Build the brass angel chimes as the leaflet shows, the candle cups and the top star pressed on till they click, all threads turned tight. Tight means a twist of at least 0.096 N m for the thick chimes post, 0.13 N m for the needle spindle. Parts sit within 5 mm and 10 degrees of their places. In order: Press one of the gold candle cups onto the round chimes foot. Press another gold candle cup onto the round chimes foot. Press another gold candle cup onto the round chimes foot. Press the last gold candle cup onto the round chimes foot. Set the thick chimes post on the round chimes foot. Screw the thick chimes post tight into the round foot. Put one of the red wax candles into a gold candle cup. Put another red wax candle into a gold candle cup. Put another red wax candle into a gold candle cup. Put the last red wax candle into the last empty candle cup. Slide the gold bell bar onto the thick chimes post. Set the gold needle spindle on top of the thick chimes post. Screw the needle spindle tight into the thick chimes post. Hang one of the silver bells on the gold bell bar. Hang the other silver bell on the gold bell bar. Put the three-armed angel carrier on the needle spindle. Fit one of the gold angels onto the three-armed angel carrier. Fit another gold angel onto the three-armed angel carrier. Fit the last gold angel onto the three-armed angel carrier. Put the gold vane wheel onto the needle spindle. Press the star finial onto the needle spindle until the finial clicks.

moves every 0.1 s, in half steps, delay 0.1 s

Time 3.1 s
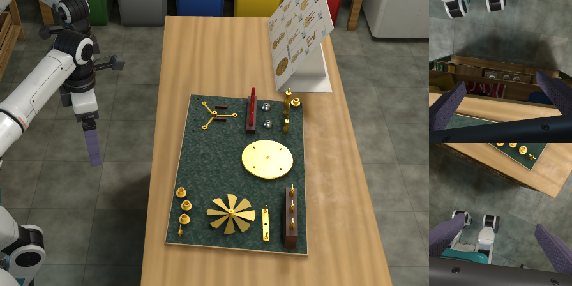C546 R437739478500600500528500404128e400688414 L420767554500600500471500596128e368710607

hold
B504500500
B513500500
B526500499
B538500499
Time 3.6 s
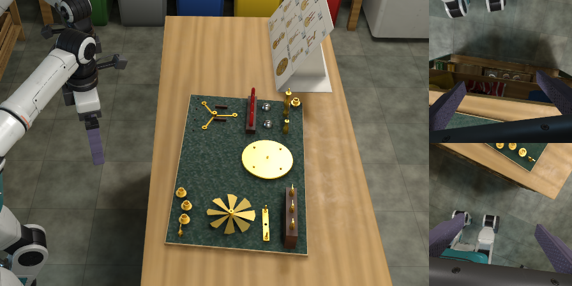C546 R439739479501600501528500404128e402688415 L423766555500600500471500596128e370710607

B548500499
B556500499
B561500498
B563500498
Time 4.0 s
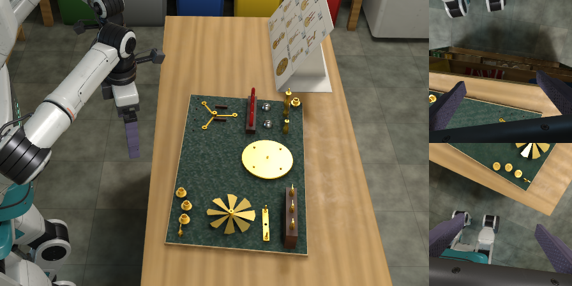C546 R461739485500600501528500404128e420688420 L445767561500600500472500596128e389710613

B562500498
B558500499
B552500499
B543500499
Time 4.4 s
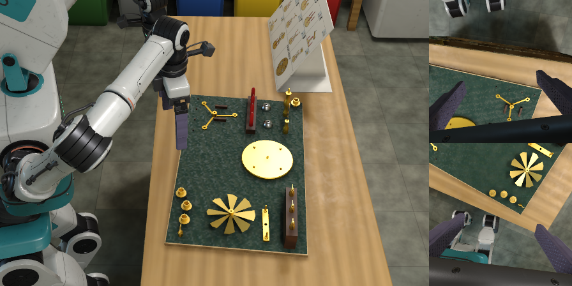C546 R487739492500600500527500404128e446688427 L471767568500600500472500596128e416710620

B533500499
B521500500
B508500499
B500500494
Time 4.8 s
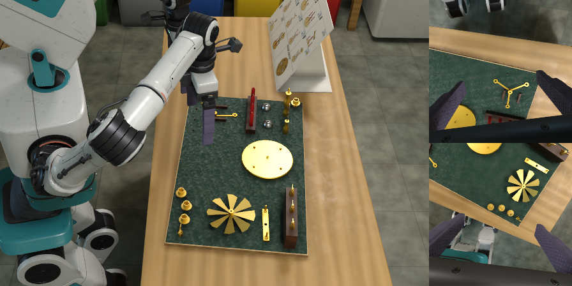C546 R499739495500600500527500404128e461688431 L484767571500600500472500596128e431710624

B498500484
B500500472
R502502498 B501500461
L502500498 B501500451
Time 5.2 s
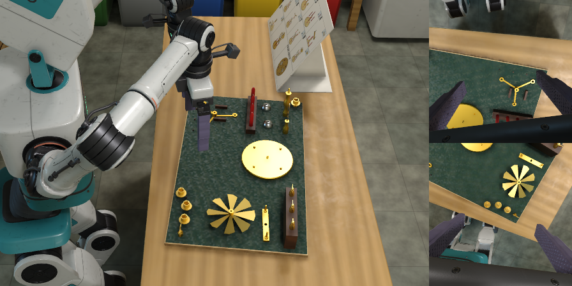C546 R497739488500600500521500402128e457688428 L486767565500600500478500598128e436710622

B500500442
B500500434
R500500498 L500500498 B500500429
B500500425
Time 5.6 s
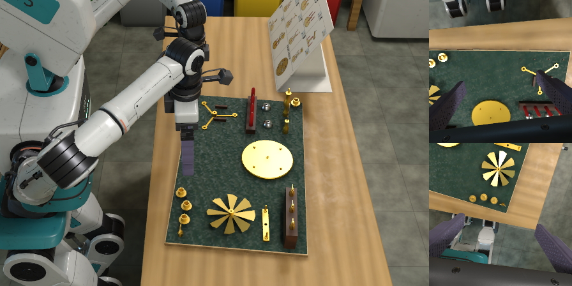C546 R490739469500600500503500400128e441688418 L494767546500600500497500600128e454710613

B500500423
L500500500 B500500422
B500500424
B500500427
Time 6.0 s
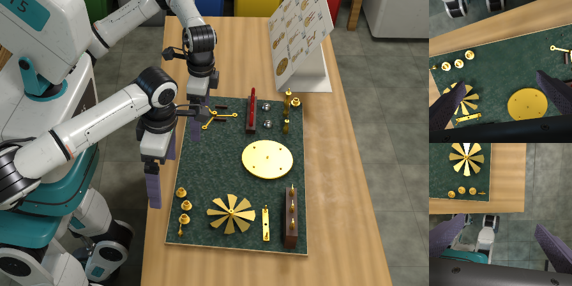C546 R477739446501600501480501402128e418688408 L499767521500600500520500598128e476710595

B500500432
B500500439
B500500447
B500500456
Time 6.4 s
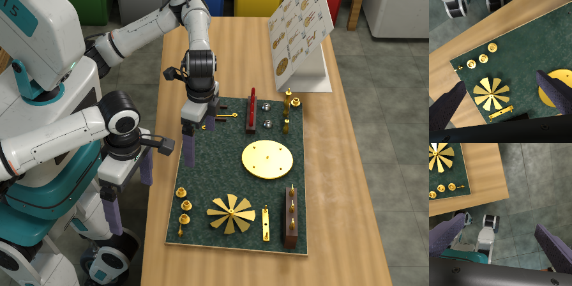C546 R463739430501600500461501408128e395688404 L499767499500600500539500592128e491710575

B500500466
R501500502 B500500478
L500500503 B500500489
R502500503 L501500504
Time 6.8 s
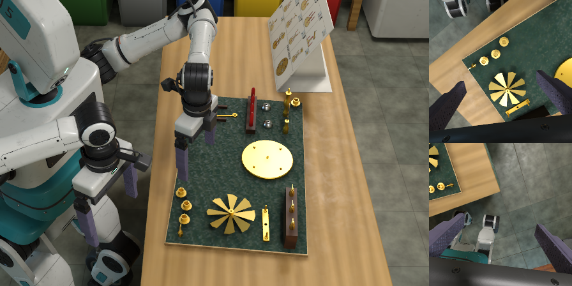C546 R455739424501600500453501412128e384688404 L497767489500600500547500588128e497710564

hold
hold
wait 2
E511499
E535498
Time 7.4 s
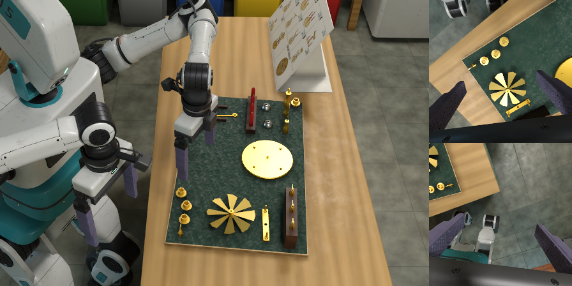C546 R455739424500600500452500412128e384688405 L497767489500600500547500588128e497710564

E567497
E600496
E624494
E637493
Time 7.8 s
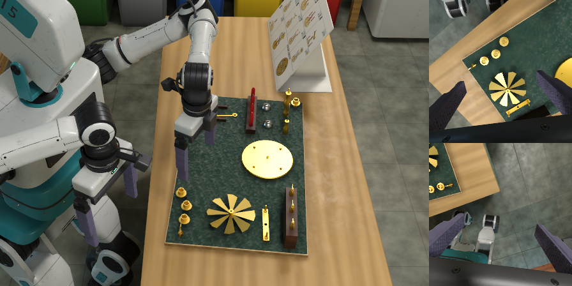C546 R455739424500600500452500412128e384688405 L497767489500600500547500588128e497710564

E635493
E620494
E593496
E558498
